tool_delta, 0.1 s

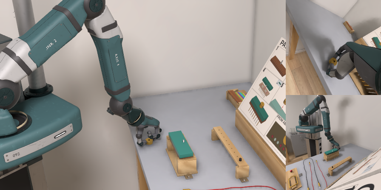R -28 835 1294, 0 100 0, 80 0 60, 11, tips 18 28 107, 18 64 108, 6 44 69. Base. Camera 837, -3 44 90, 100 6 0

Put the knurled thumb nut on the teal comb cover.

R500499478500500500489t500503499i501495497m500500497 B500500500
